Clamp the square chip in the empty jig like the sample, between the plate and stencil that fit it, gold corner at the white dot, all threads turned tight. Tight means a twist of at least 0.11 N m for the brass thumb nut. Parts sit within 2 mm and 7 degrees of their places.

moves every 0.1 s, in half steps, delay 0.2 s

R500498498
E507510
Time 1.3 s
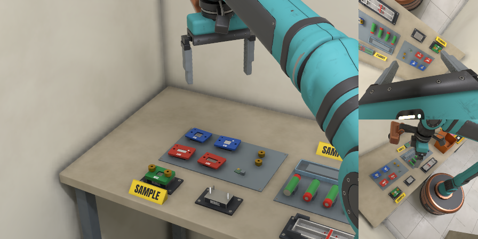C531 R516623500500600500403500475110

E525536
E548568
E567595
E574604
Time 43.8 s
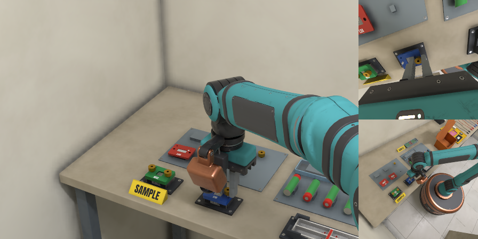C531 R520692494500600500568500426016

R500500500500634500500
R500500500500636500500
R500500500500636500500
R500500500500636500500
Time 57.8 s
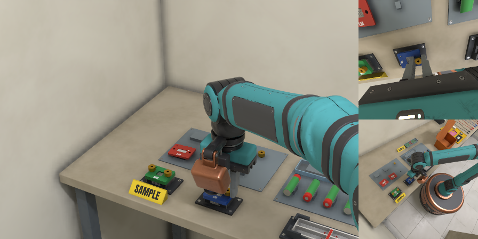C531 R520692494500600500575500434016

R498496499500634500500
R498496499500634500500
R498496500500634500500
R498496500502636500500
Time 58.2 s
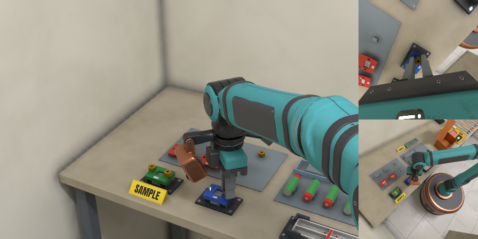C531 R520692494500600499493499400016

R498496500502636500500
R498496501502636499500
R500496500502634499500
R500496500500634500500
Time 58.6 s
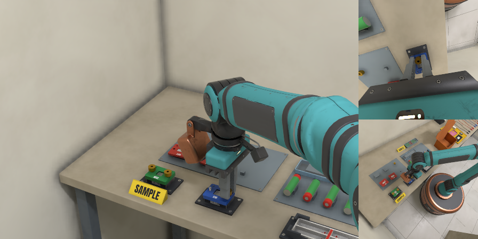C531 R520692494500600499421500438016

R500496500502634501500
R500496500502636501500
R500496500502636498500
R500496500500636498500
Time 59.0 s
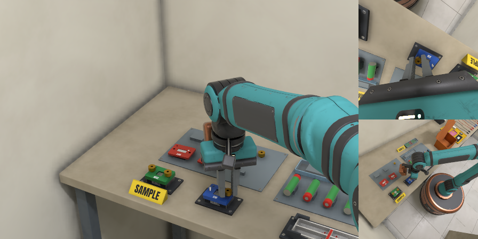C531 R520692494500600499400500505016

R500496500500634500500
R500496500500634500500
R500496500500634500500
R500496500500636500500
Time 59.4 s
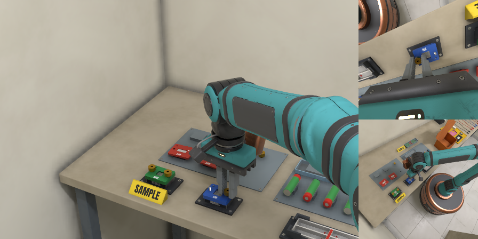C531 R520692494499600500436500577016

R500496500500636500500
R500496500498636499500
R500496500498634500500
R500496500500632500500
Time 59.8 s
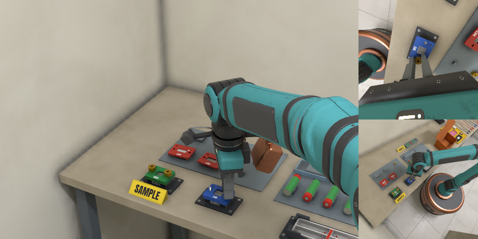C531 R520692494500600500514500599016

R500496500500616500500
R502496499500594500500
R501496499500560500500
hold
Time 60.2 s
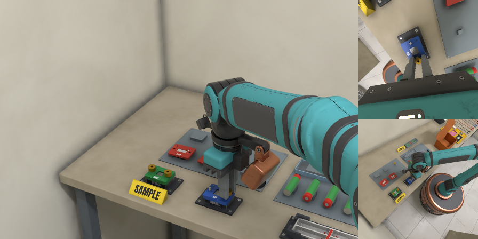C531 R520692494500600500576500565016

hold
hold
hold
R501496498500484500510
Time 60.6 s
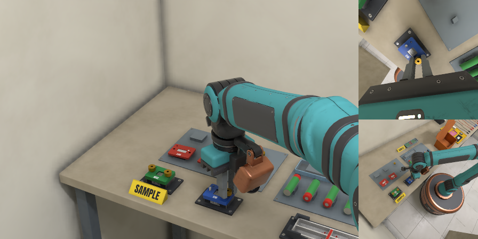C531 R520692494500600500584500555016

R501496498500464500500
R501496498500428500500
R500498497500396500500
R499498499500374500500
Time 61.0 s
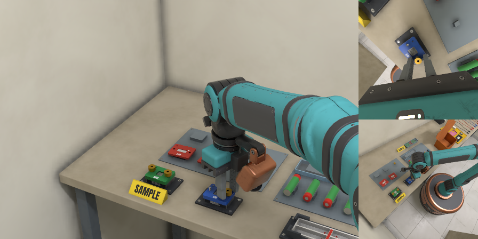C531 R520692494500600500571500570026

R499498498500366500500
R500498500502366499500
R502498498502366500500
R502498498502366500500
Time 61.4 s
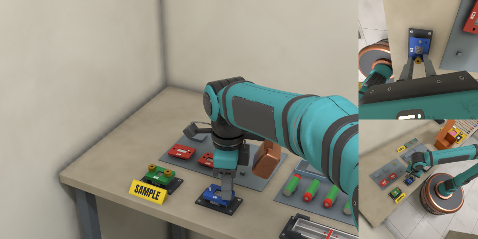C531 R520692494500600500501500600026

R500498498500364500500
R501498498500364500500
R501498498500364500500
R500498497501366501500
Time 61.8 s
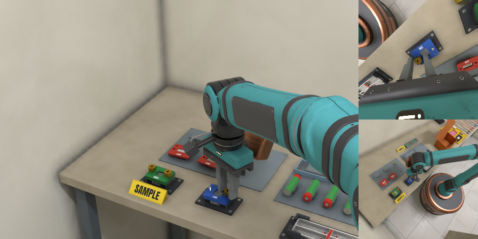C531 R520692494500600500427500568026

R501498497501366502500
R499498498500366500500
R502498500500364500500
R500498500500364500500
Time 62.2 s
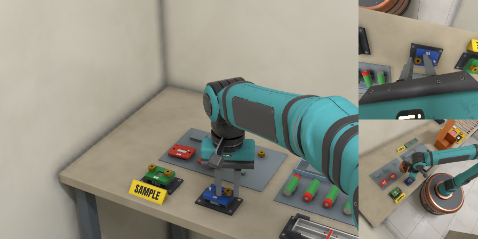C531 R520692494500600500400500493026

R501498498500364500500
R501498498500366500500
R501498498500366500500
R502498499501366502500
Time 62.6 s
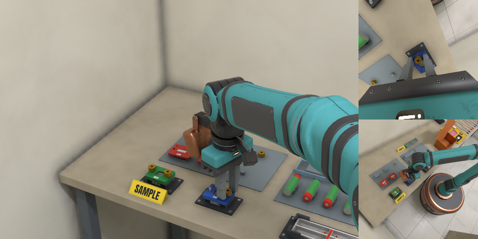C531 R520692494500600500438500421026

R501498497501364502500
R501496498500364500500
R500496498500366500500
R500498500500366500500
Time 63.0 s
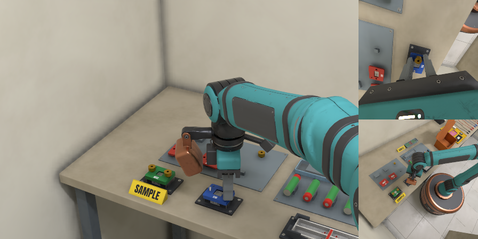C531 R520692494500600500526500403026

R501498498500366500500
R501498498500364500500
R500498497500368500500
R500498500500384500500
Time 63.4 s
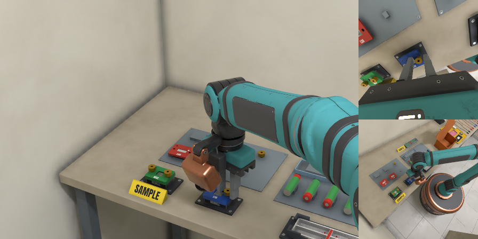C531 R520692494500600500583501445026

R500498500499406498500
R500498500500440498500
R500498498
hold
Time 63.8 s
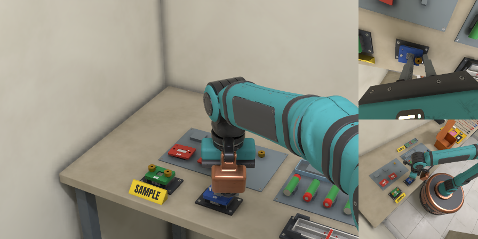C531 R520692494500600500600500502026

hold
hold
R502498498500516500482
R502498498500536500500
R500498498500572500500
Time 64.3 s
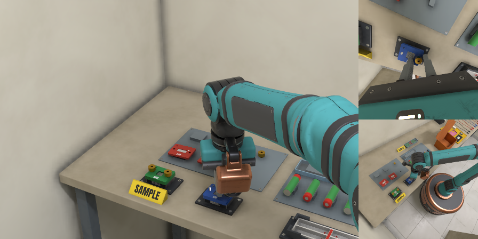C531 R520692494500600500600500504017

R500498498500604500500
R500498498500626500500
R499498498500634500500
R499498498500634500500
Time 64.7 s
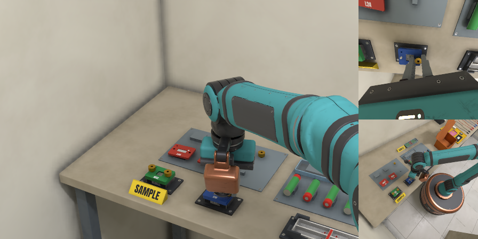C531 R520692494500600500592500460017

R499498498500634500500
R498498499500634500500
R498498499502636501500
R498498500502636500500
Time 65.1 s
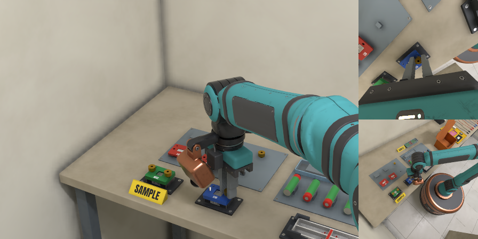C531 R520692494500600499524499403017

R498498500502636500500
R498498500502634500500
R498498501500634500500
R498498501500634500500
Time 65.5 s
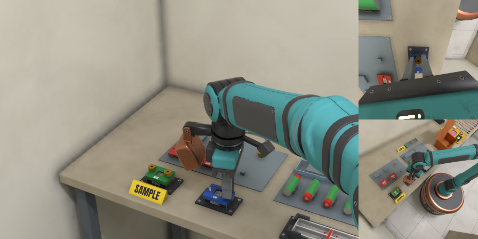C531 R520692494500600500453500412017

R500498500500636500500
R500498500503636499500
R500498500503636499500
R500498500502634498500
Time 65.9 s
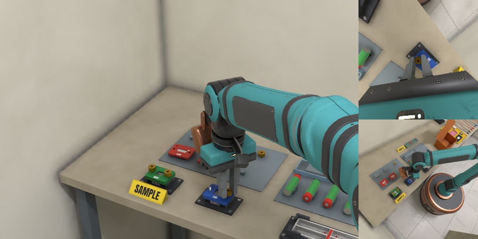C531 R520692494500600499403499475017

R500496500500634500500
R500496500500634500500
R500496500500636500500
R500496500500636500500
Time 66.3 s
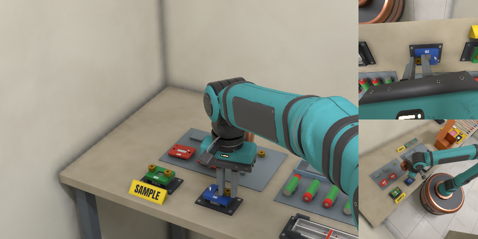C531 R520692494499600500416500554017

R500496500498636499500
R500496500498634499500
R500496500498634499500
R500496500500634500500
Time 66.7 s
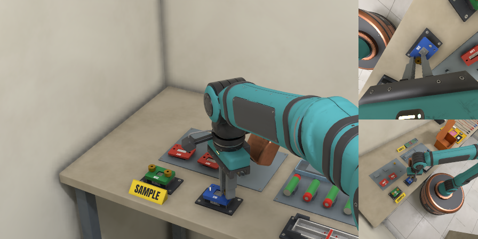C531 R520692494500600500493500600017

R500496500500632500500
R502496499500618500500
R502496499500596500500
R501496499500560500500
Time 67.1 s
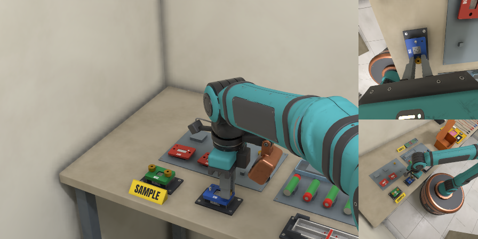C531 R520692494500600500560500580016

hold
hold
hold
hold
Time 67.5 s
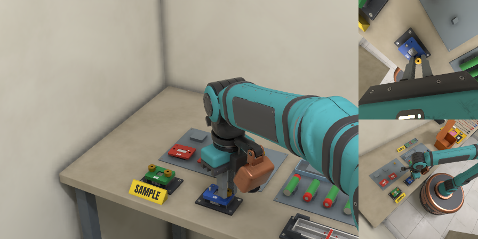C531 R520692494500600500583500555016

R501496498500484500510
R501496498500464500500
R499498497500432500500
R500498497500404500500
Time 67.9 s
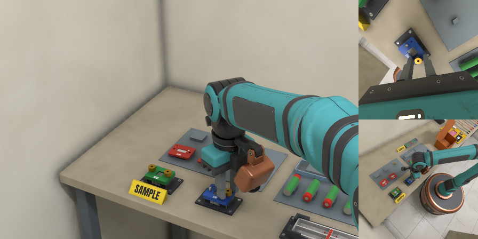C531 R520692494499600500578500562026

R500498497500384500500
R502498499502378499500
R500498500502376499500
R499498498502376499500
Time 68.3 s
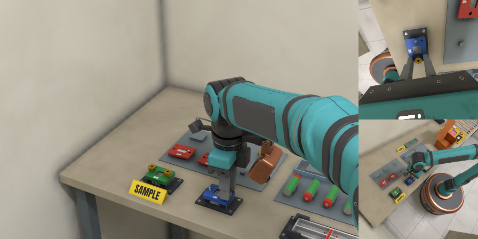C531 R520692494500600500526500597026

R500498498500376500500
R500498498500376500500
R501498498500376500500
R501498498500376500500
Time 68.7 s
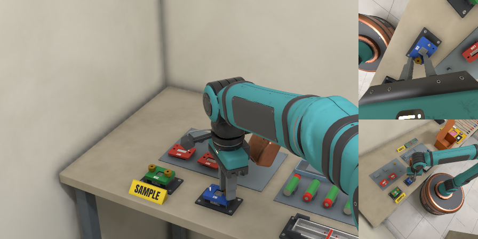C531 R520692494500600500452500588026

R501498498502376501500
R502498499501376502500
R502498499501376502500
R501498497500376500500
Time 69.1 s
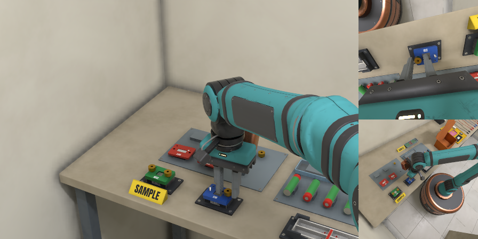C531 R520692494500600500402500522026

R500498498500376500500
R500498498500376500500
R501498498502376501500
R501498498502376501500
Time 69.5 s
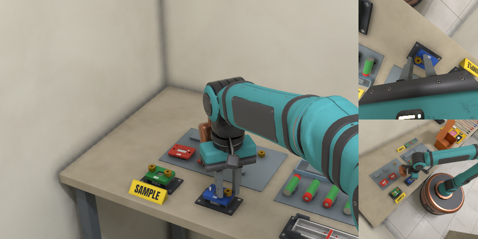C531 R520692494500600500410500457026

R501498498500376500500
R500498500500378500500
R500498500500390500500
R501496497500408500500
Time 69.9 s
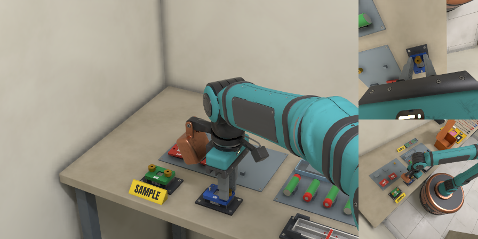C531 R520692494500600500473500404026

R502496498500442500500
hold
hold
hold
